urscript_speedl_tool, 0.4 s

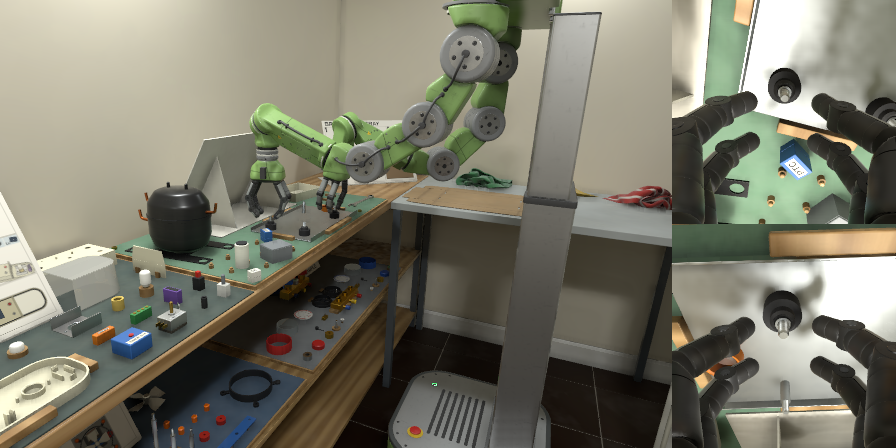R -12 375 1422, -20 98 7, -41 -2 -91, 42, tips 18 -29 147, 18 29 146, -18 30 147, -18 -29 146. L -183 355 1263, 0 100 0, 99 0 -17, 40, tips 18 28 147, 18 -28 147, -18 -28 147, -18 28 147. Base. Camera 1248, 1 29 96, 100 -2 0

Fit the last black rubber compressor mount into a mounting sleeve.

speedl(in_tool([-0.066, -0.121, -0.067, 0.07, 0.20, 1.06]), a=5) # right
rq_move(167) # right
set_thumb([0.000, 0.000, 0.000]) # right
set_index([0.000, 0.000, 0.000]) # right
set_middle([0.000, 0.000, 0.000]) # right
set_ring([0.000, 0.000, 0.000]) # right
speedl(in_tool([0.000, 0.000, 0.000, 0.00, 0.00, 0.00]), a=5) # left
rq_move(174) # left
set_thumb([0.000, 0.000, 0.000]) # left
set_index([0.000, 0.000, 0.000]) # left
set_middle([0.000, 0.000, 0.000]) # left
set_ring([0.000, 0.000, 0.000]) # left
set_base([0.000, 0.000, 0.000])
